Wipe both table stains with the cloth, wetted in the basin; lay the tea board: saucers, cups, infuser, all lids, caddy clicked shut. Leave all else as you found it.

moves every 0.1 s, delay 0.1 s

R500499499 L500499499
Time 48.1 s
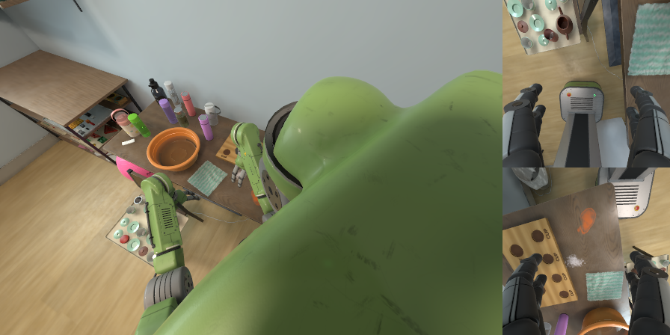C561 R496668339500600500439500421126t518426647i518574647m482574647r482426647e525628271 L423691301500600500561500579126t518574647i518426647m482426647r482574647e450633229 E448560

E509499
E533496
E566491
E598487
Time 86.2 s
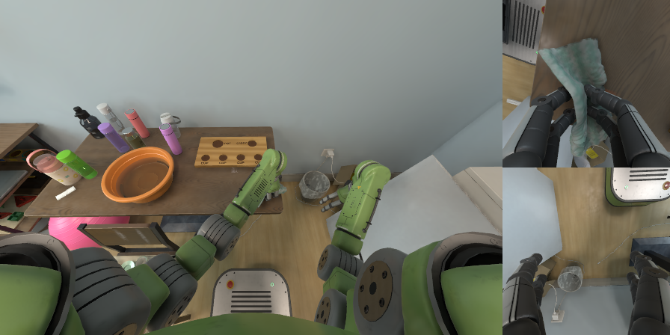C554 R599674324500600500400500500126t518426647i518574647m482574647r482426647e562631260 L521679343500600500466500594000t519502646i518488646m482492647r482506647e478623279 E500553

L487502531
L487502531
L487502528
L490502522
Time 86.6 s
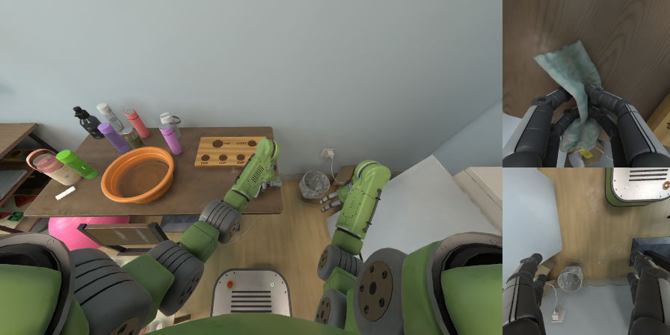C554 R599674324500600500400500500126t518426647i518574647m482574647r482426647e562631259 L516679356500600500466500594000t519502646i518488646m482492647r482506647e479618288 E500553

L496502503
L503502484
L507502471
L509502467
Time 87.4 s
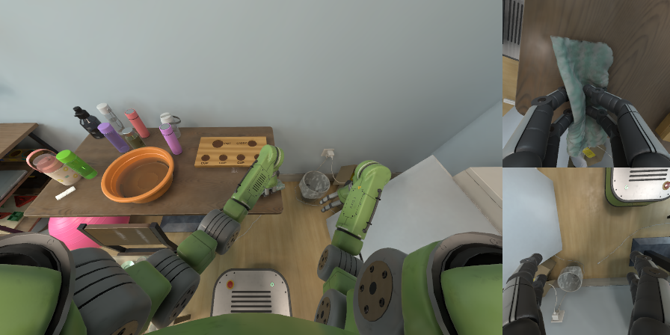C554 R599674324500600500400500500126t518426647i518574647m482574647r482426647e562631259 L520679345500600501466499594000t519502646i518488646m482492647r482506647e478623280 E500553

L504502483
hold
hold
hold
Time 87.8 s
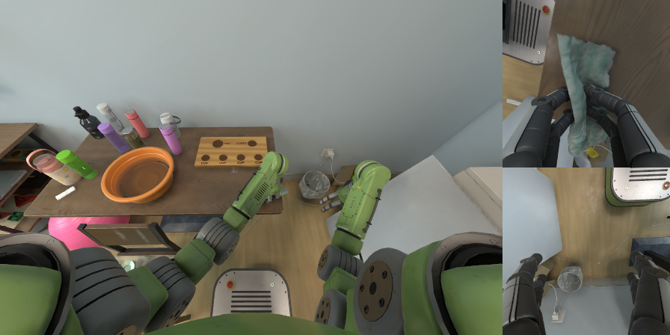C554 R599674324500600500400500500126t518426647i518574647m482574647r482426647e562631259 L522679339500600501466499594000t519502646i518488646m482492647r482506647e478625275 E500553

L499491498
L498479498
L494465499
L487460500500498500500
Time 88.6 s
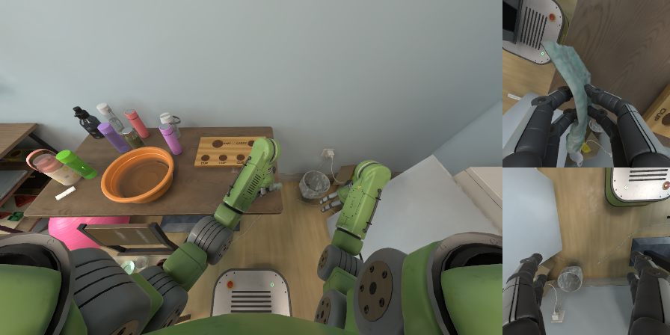C554 R599674324500600500400500500126t518426647i518574647m482574647r482426647e562631259 L507661339501600501455500589000t519502646i518488646m482492647r482506647e470620273 E500553

L443499503500485501500
L443500503499485501500
L443500504500485501500
L443500504500486501500
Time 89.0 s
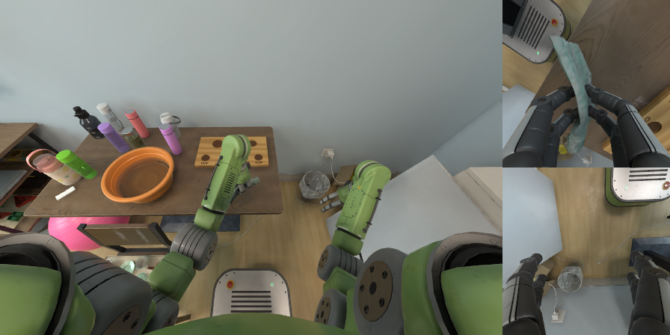C554 R599674324500600500400500500126t518426647i518574647m482574647r482426647e562631259 L486660341501600501438500579000t519502646i518488646m482492647r482506647e463621270 E500553

L443499504500486501500
L443500503500485500500
L444500503500485500500
L444500503500486501500
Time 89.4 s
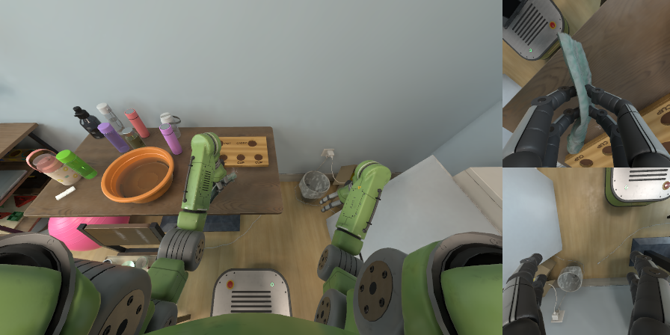C554 R599674324500600500400500500126t518426647i518574647m482574647r482426647e562631259 L459660343501600501421501561000t519502646i518488646m482492647r482506647e453622269 E500553

L447500504500486501500
L451502503500487501500
L462505502500491501500
L474508501500494501500
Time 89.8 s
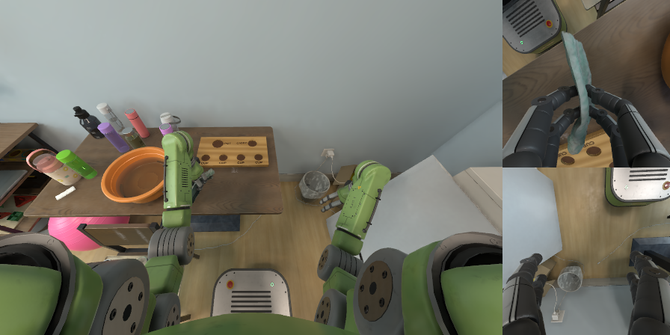C554 R599674324500600500400500500126t518426647i518574647m482574647r482426647e562631259 L439661344501600501411500546000t519502646i518487646m482492647r482506647e448622271 E500553

L487505500
hold
L500499499
hold
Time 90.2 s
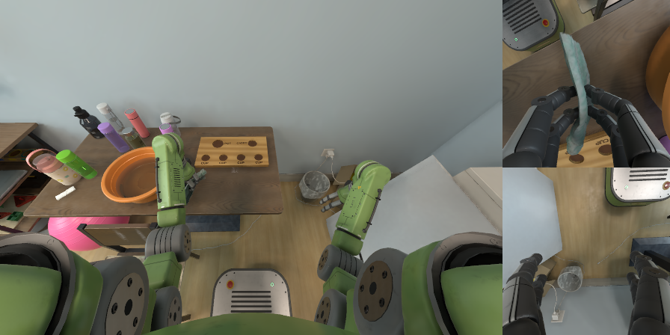C554 R599674324500600500400500500126t518426647i518574647m482574647r482426647e562631259 L432663344500600501409500541000t519502646i518487646m482492647r482506647e446623271 E500553

hold
hold
hold
L500490499
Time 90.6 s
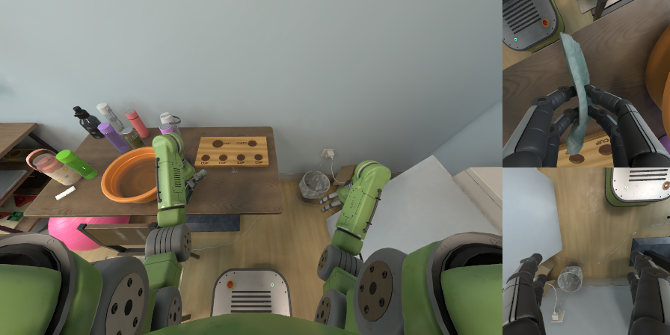C554 R599674324500600500400500500126t518426647i518574647m482574647r482426647e562631259 L432663344500600501409500541000t519502646i518487646m482492647r482506647e446623271 E500553

L500478499
L499466500
L500458499
L502453500
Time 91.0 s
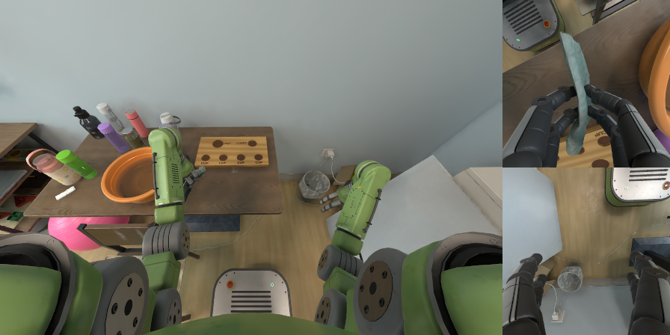C554 R599674324500600500400500500126t518426647i518574647m482574647r482426647e562631259 L432655345500600501409500541000t519502646i518487646m482492647r482506647e446617272 E500553

L506455502
L516470506500504500500
L525488510500510500500
L529500512500514500500
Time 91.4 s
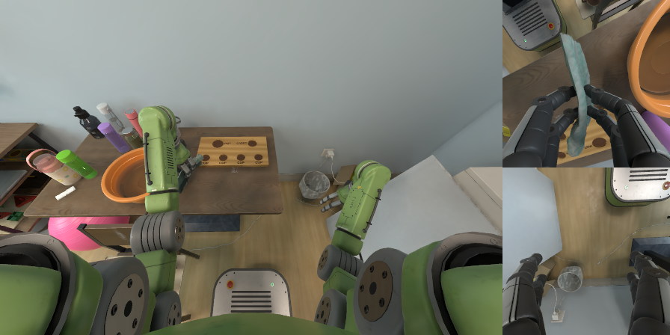C554 R599674324500600500400500500126t518426647i518574647m482574647r482426647e562631259 L435637346500600501410499544000t519502646i518487646m482492647r482506647e447604275 E500553

L529506512500516500500
L527509511500517500500
L527510510500518499500
L527511510500518499500
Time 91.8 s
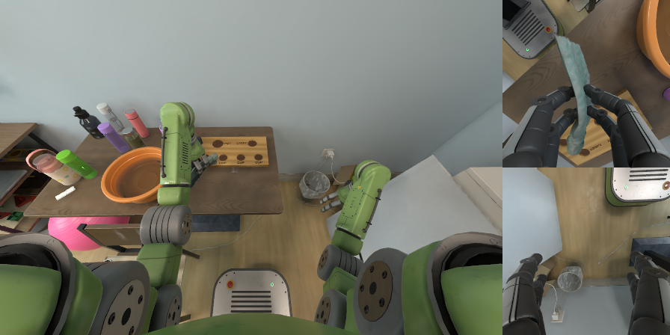C554 R599674324500600500400500500126t518426647i518574647m482574647r482426647e562631259 L448639352500600500423499563000t519502646i518487646m482492647r482506647e451604279 E500553

L526511511501518500500
L526511511501518500500
L526511510500518499500
L526511510500518499500
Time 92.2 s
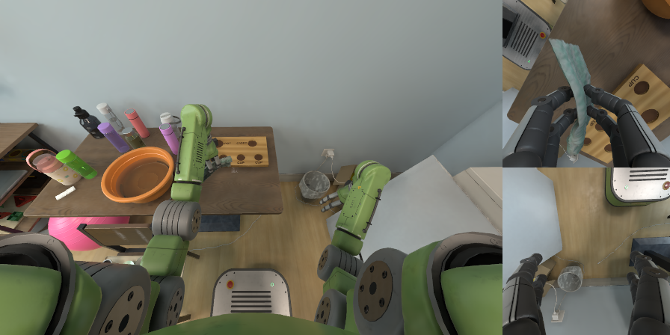C554 R599674324500600500400500500126t518426647i518574647m482574647r482426647e562631259 L461645357500600500446500584000t519502646i518488646m482492647r482506647e456607285 E500553

L526511510501517500500
L526512510501517500500
L525513510501518499500
L524515510501518499500
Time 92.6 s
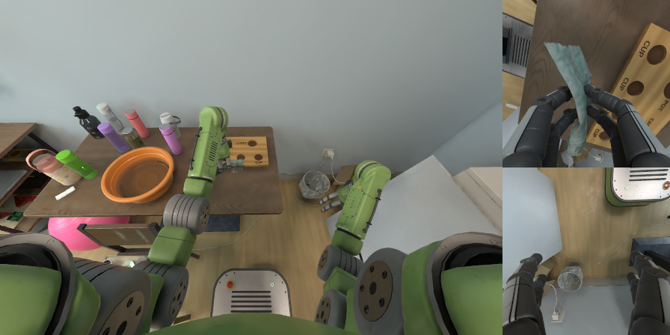C554 R599674324500600500400500500126t518426647i518574647m482574647r482426647e562631259 L473651362500600500470500595000t519502646i518488646m482492647r482506647e461608290 E500553

L523517509501517500500
L519522508501514500500
L515525506502510499500
L508525504507506500500
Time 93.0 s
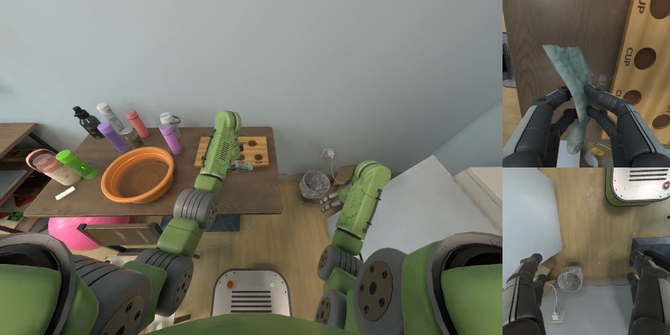C554 R599674324500600500400500500126t518426647i518574647m482574647r482426647e562631259 L482660367500600500493500600000t519502646i518488646m482492647r482506647e465611293 E500553

L502523502512502500500
L499523500514500500500
L498522500515499500500
L498522501515500500500
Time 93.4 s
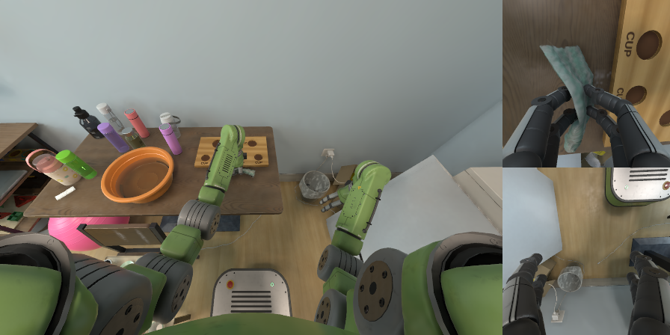C554 R599674324500600500400500500126t518426647i518574647m482574647r482426647e562631259 L484669368500599514496486599000t519502646i518488646m482492647r482506647e465619286 E500553

L499519502513500500500
L500515500508500500500
L500512499
L499506499
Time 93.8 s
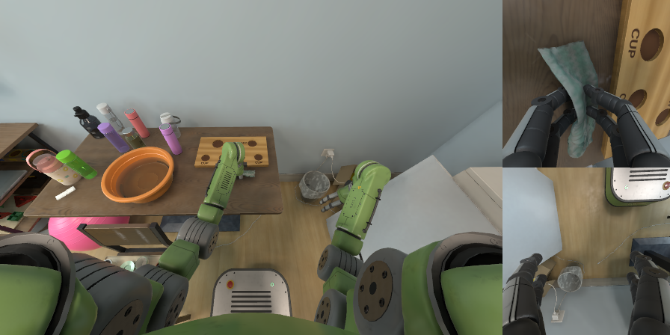C554 R599674324500600500400500500126t518426647i518574647m482574647r482426647e562631259 L484678370499595531496469595000t519502646i518488646m482492647r482506647e463628277 E500553

hold
L499501499
hold
L499501501
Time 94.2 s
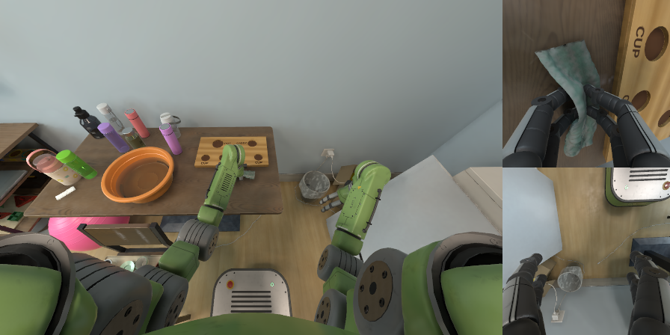C554 R599674324500600500400500500126t518426647i518574647m482574647r482426647e562631259 L484679370499595531496469595000t519502646i518488646m482492647r482506647e463628277 E500553

L499501507
L500501514
L501502518
L500502517
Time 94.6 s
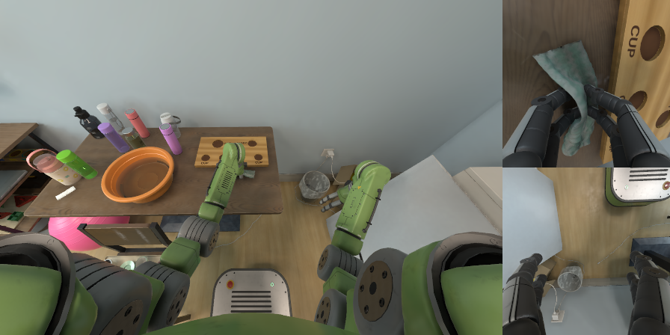C554 R599674324500600500400500500126t518426647i518574647m482574647r482426647e562631259 L484679374499595531496469595000t519502646i518488646m482492647r482506647e464626282 E500553

L499502510
L497502502
L488502500
L477502500
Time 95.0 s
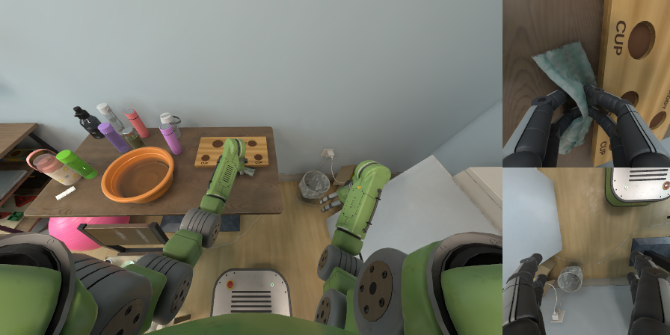C554 R599674324500600500400500500126t518426647i518574647m482574647r482426647e562631260 L483679378499595531497469595000t519502646i518488646m482492647r482506647e464625284 E500553

L472502499
L473502499
L482502499
L494502500
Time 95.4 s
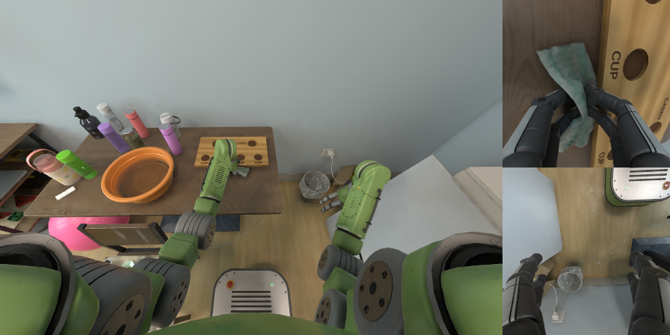C554 R599674324500600500400500500126t518426647i518574647m482574647r482426647e562631259 L474679378500595532497468595000t519502646i518488646m482492647r482506647e460626282 E500553

L508502500
L520502500
L526502500500500500500
L525502500
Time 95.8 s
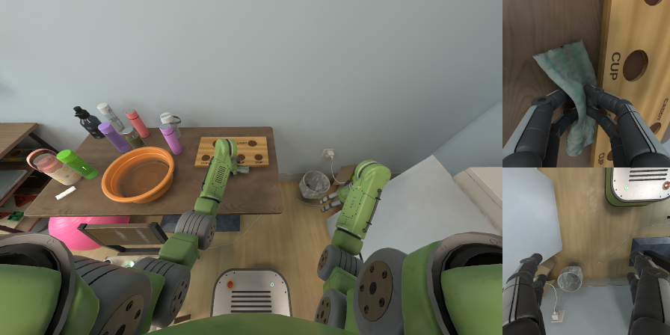C554 R599674324500600500400500500126t518426647i518574647m482574647r482426647e562631260 L479679378499595532497468595000t519502646i518488646m482492647r482506647e463625283 E500553

L516502500
L505502500
L490502500
L478502499
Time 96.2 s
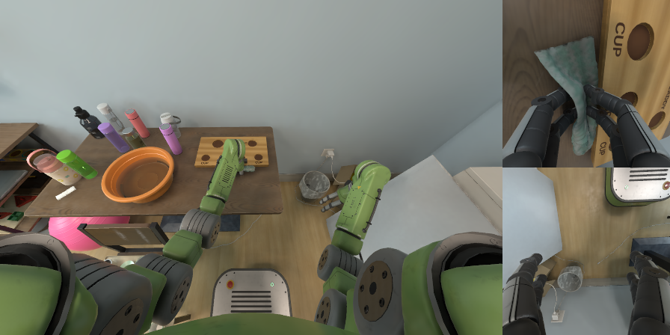C554 R599674324500600500400500500126t518426647i518574647m482574647r482426647e562631260 L484679378499595532497468595000t519502646i518488646m482492647r482506647e464625284 E500553

L472502499
L473502499
L482502499
L494502500
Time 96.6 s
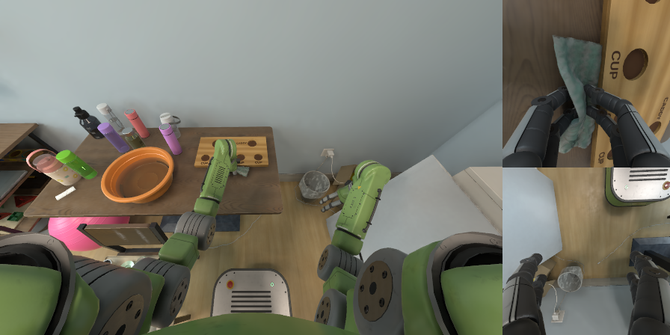C554 R599674324500600500400500500126t518426647i518574647m482574647r482426647e562631259 L473679378500595532497468595000t519502646i518488646m482492647r482506647e460626282 E500553

L508502500
L520502500
L526502500
L526502500
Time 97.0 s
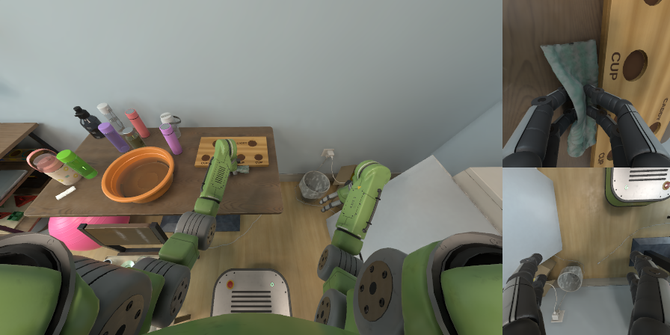C554 R599674324500600500400500500126t518426647i518574647m482574647r482426647e562631260 L479679378499595532497468595000t519502646i518488646m482492647r482506646e463626283 E500553

L516502500
L504502500
L491502500
L481502499
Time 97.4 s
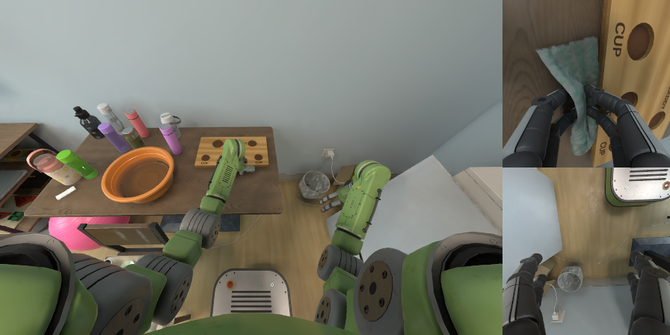C554 R599674324500600500400500500126t518426647i518574647m482574647r482426647e562631260 L483679378499595532497468595000t519502646i518488646m482492647r482506647e464625284 E500553

L475502499
L476502499
L483502499
L492502498
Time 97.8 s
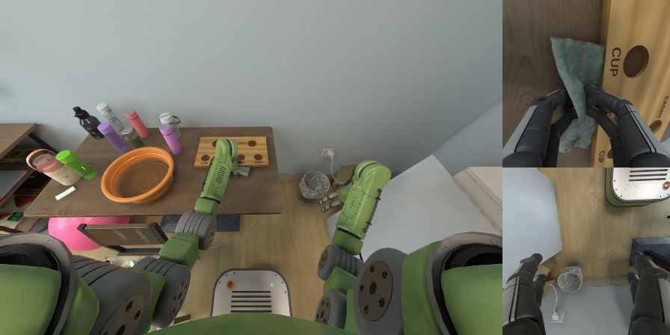C554 R599674324500600500400500500126t518426647i518574647m482574647r482426647e562631259 L475679378500595532497468595000t519502646i518488646m482492647r482506647e461626282 E500553

L497502489
L499501480499499500500
L499495483494500500500
L499487490488500500500
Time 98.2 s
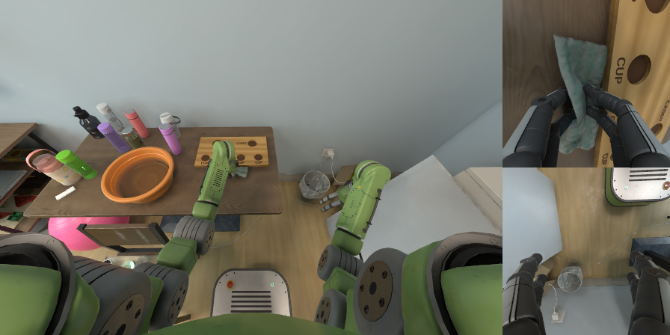C554 R599674324500600500400500500126t518426647i518574647m482574647r482426647e562631259 L474679374499595532496468595000t519502646i518488646m482492647r482506647e460628278 E500553

L499482497486500499500
L500481497485500499500
L500481497485500500500
L500483497486500500500
